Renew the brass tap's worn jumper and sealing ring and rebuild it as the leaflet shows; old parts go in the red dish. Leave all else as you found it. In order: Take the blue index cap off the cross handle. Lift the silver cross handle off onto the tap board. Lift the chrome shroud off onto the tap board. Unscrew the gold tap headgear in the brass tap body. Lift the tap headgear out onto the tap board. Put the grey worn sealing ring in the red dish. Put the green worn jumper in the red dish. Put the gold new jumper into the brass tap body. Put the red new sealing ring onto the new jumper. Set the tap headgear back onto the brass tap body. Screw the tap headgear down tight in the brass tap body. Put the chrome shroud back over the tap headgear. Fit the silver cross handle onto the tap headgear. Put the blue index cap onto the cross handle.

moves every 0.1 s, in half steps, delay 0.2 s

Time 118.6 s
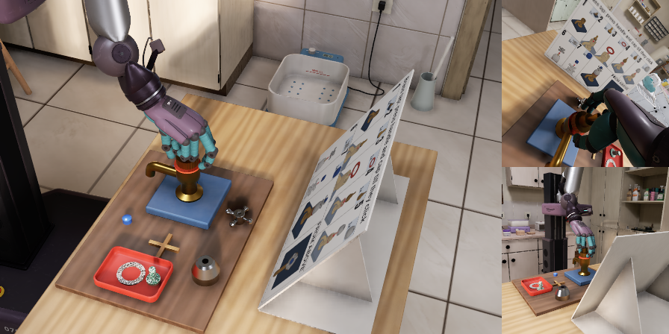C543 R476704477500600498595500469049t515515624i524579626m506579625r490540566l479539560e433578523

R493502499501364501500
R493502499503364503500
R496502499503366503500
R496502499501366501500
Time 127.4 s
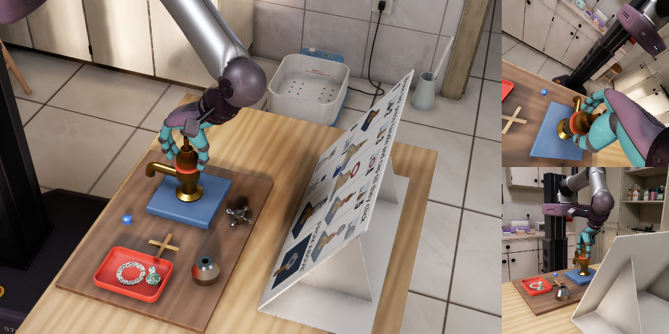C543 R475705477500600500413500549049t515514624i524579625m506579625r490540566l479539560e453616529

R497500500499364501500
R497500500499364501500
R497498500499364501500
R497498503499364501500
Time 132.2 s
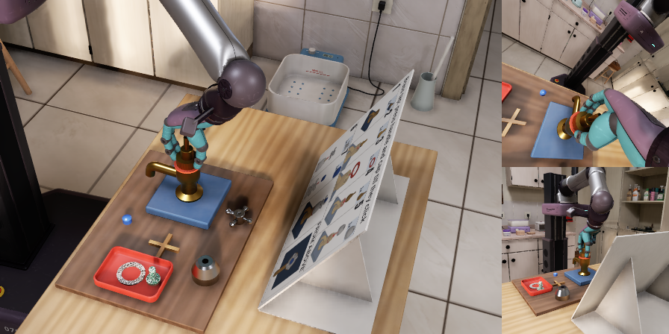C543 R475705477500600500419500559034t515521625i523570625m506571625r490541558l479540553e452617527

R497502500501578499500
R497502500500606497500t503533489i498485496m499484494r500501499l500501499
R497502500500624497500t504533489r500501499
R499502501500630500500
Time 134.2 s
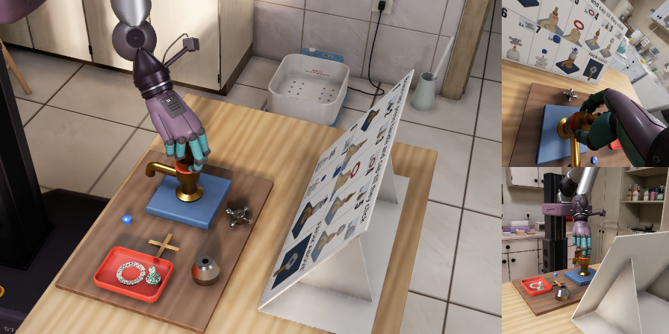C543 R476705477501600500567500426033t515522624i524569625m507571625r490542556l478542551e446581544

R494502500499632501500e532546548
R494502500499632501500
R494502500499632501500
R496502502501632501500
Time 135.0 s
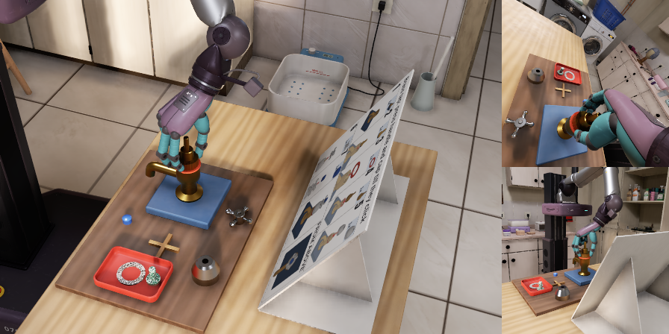C543 R476705477501600499419500442033t516522624i524569625m507570625r490542556l478542551e456598555

R496502502503568500500
R496502502501554499500
R496500502501548499500
R496500502500546500500
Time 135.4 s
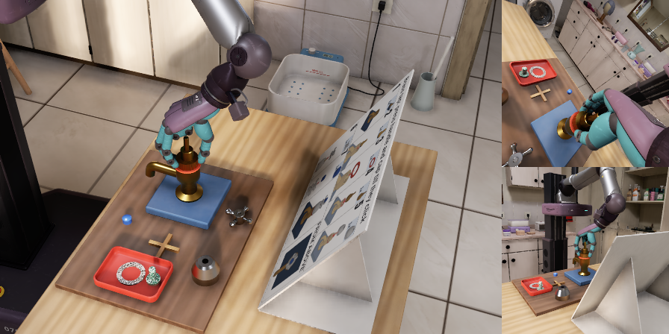C543 R475705477500600499400500492033t516522624i524569625m507570625r490542556l478542551e457608543

R496502502501546501500
R496500502501546499500
R496500502501546499500
R496500502501546499500
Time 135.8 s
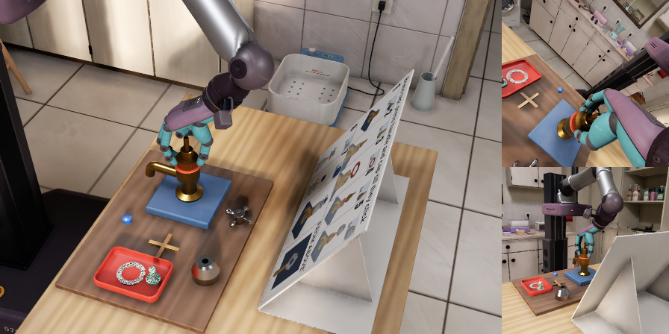C543 R475705477500600499402500520033t515522624i524569625m507570625r490542556l478542551e455612536

R499502501500546500500t505533489r500501499
R497500503500546500500
R497500503500538500500
R497500503501528499500
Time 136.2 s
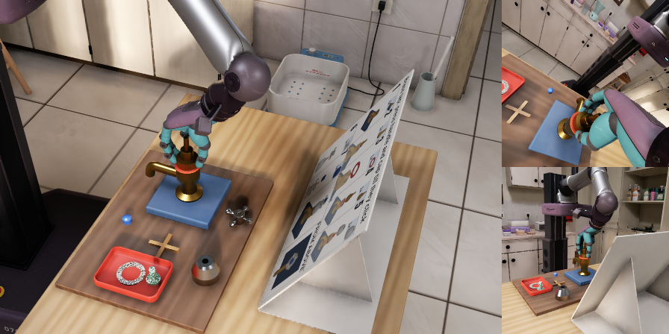C543 R475705477500600499411500545033t513522624i525568625m507571625r490543556l478542551e453615530

R499500501501520499500t510533489i497486496m499483494
R499500501501518499500
R500500503501516499500
R499500501500498500500t512533489m498482494
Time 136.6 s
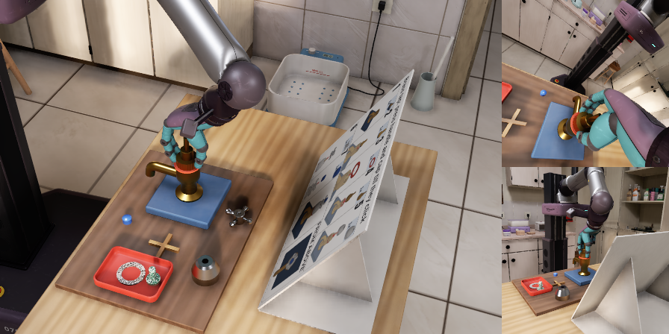C543 R475705477499600500420500560033t511522624i525568625m508571625r490543556l478542551e451616526

hold
Rt514533489
hold
hold
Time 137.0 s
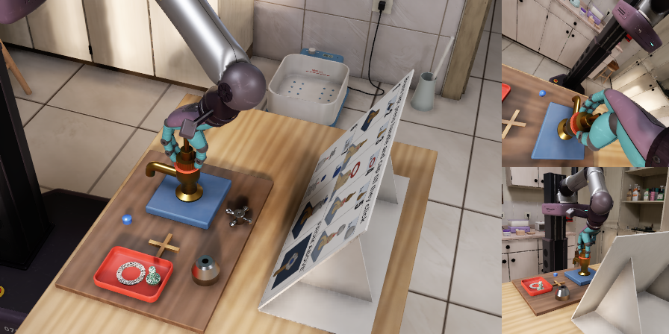C543 R475705477499600500420499560033t511522624i525568625m507571626r490543556l478542551e451616525

Rt511526493i497489497m499486496
Rt504509499i499496499m499495499
Rt500499500i500501500m500501500
Rt500497500i500503500m500503500
Rt500496500i500505500m500505500
Rt502493500i499509500m500508500r500498504l500499504
Rt503495500i499508500m499505500l500499503
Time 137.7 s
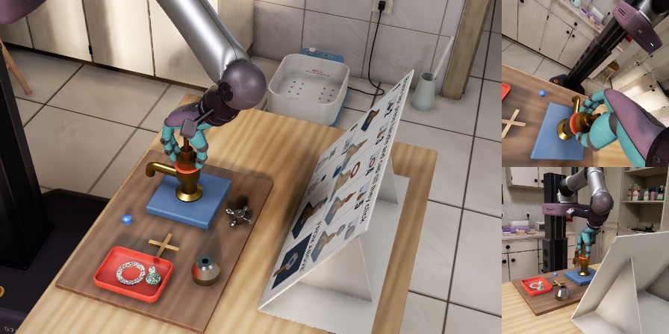C543 R475705477499600500420499560037t511519624i525570625m507573626r490543556l478542551e451616525

Rt503498500i499504500m499502499r500498507l501498506
R497498500t502501500r500500504l500500503
R497478500499498499500r500500504l500500503
R497452500500494497500t501495500i500506500m500506500l500500502
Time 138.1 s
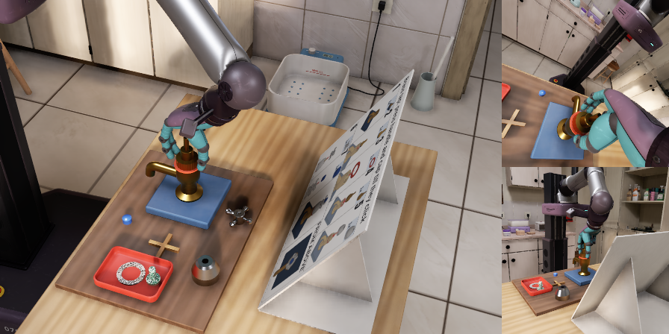C543 R475705477499600500420499560050t514513624i524579625m506579626r490541560l478540554e451616525

R497422500500484497500r500500502
R497404500501474499500r500500502
R498394496500464500500l501500501
R502396486500458500500r500499501
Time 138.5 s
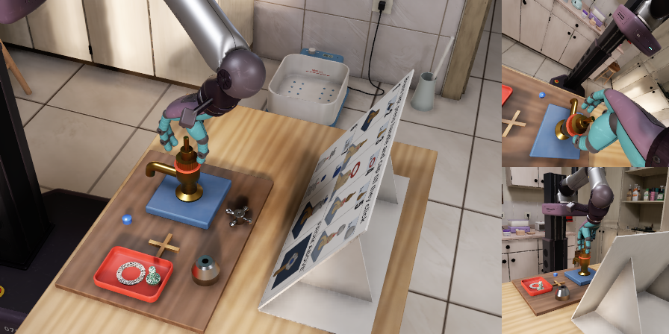C543 R475698477500600500418501557057t515511624i524583625m506583625r490541564l478540558e451610527

R508422459499452501500
R514460429499448501500l500499501
R518508410499440501500
R519542406500434500500
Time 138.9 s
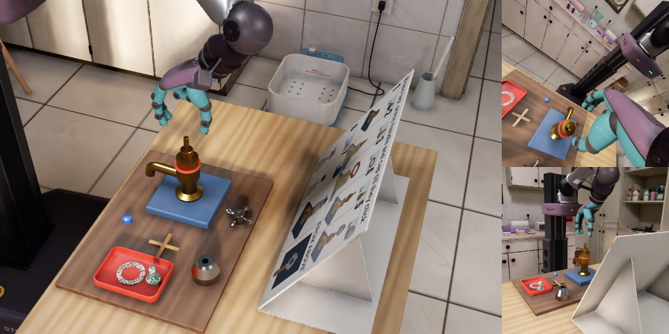C543 R476681474501600500407501536060t515509624i524584625m506585625r490540566l479540559e451600532

R519564411500428500500
R516576414500422500500
R517584420499416499500
R515586422499410499500
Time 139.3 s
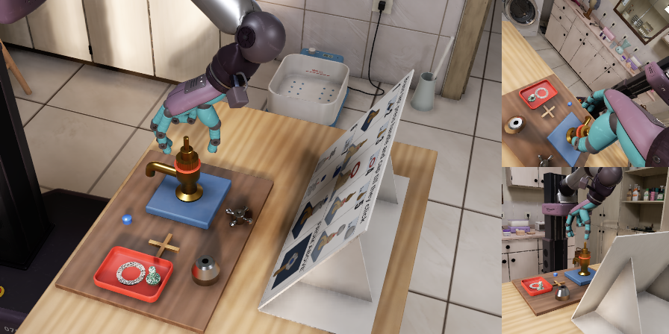C543 R479685459500600500400500499060t515509624i524584625m506585625r490540566l479539560e450610526

R514588426497404500500
R514590429497398500500
R514590431499392499500
R513586439499390499500
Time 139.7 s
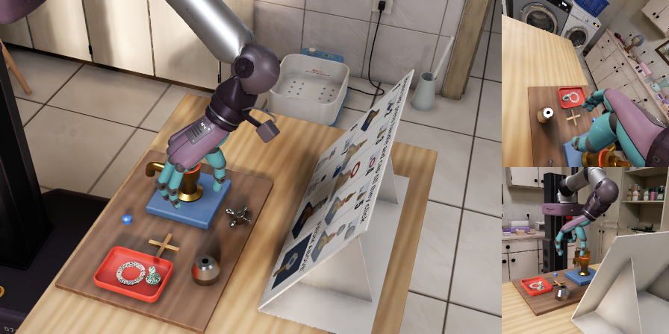C543 R482697447500600501410501456060t515509624i524584625m506585625r490540566l479539560e451617525

R511574450497402497500
R506560464497422497500
R504538481497452497500
hold
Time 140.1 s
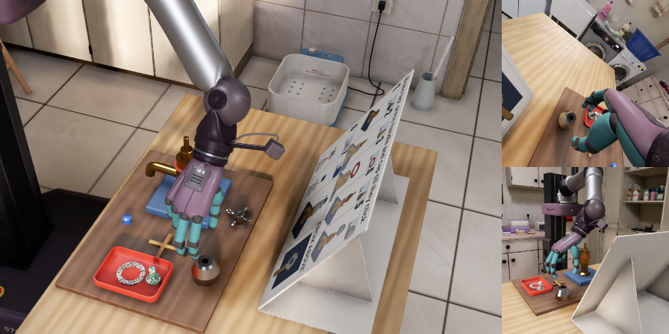C543 R485712435499600501454501411060t515509624i524584625m506585625r490540566l479539560e451618524

hold
R497502500
hold
hold
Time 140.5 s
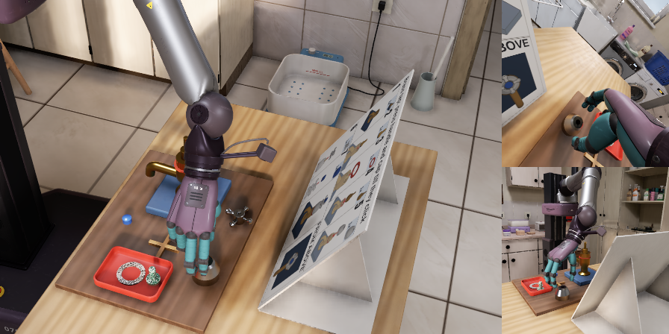C543 R486718431500600500480500402060t515509624i524584625m506585625r490540566l479539560e450618522

hold
hold
R497502500
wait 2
R499524499
R498548496
R498564496
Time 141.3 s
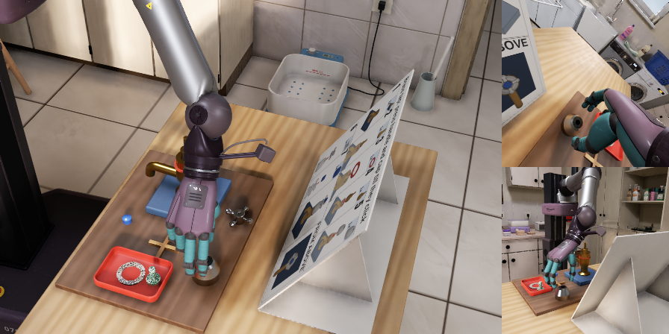C543 R485718431500600499480500402060t515509624i524584625m506585625r490540566l479539560e450618522

R500560497
R500540500
R499520501
hold
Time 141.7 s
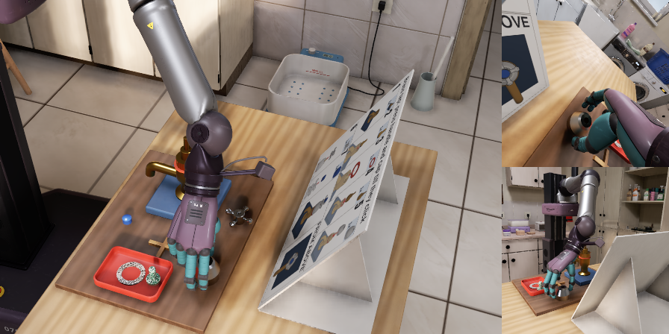C543 R485728430500600500480500402060t515509624i524584625m506585625r490540566l479539560e449626521

Rt500506500i500494500m500494500
Rt500502500i500499500m500499500
Rt500508500i499496500m500497500r500500499l500501499
Rt500504500i500495500m500495500r499500500l500501500
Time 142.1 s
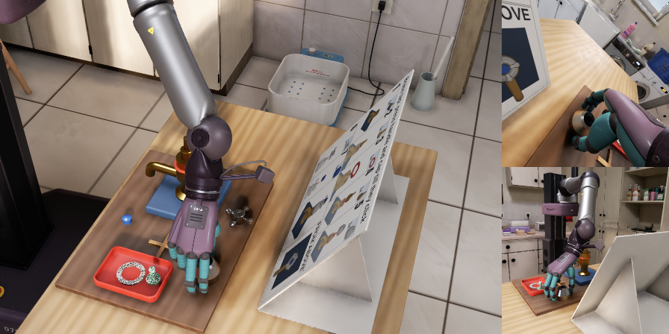C543 R485729430500600499480500402055t515511624i524581625m506582625r490540566l479539560e449628520

Rt500504500i500495500m500495500r500500501
Rt500504500i500495500m500495500r500500501l500500501
Rt500499500i500499500m500498500
Rt500506499i500497499m500498499r500500499l501500499
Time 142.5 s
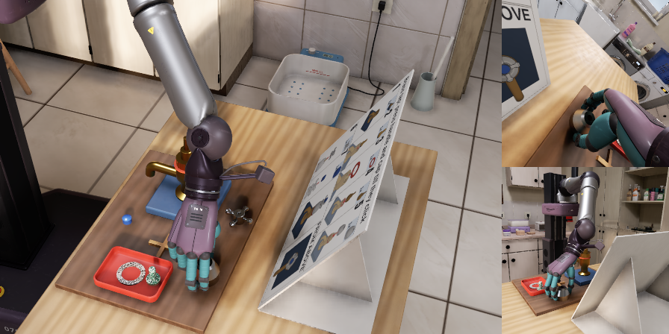C543 R485729430500600499480500402046t515516625i524577625m506577625r490540566l478539560e449628520

Rt501513498i499494499m500495499r500500497l501500497
Rt501518497i499492499m500493498
R499498501r500500497l501500497
R499486501500498500500t501517497i499490499m500492498r500500497
R499468501r500500497l500500498
R497438506500496500500r500500497l500500498
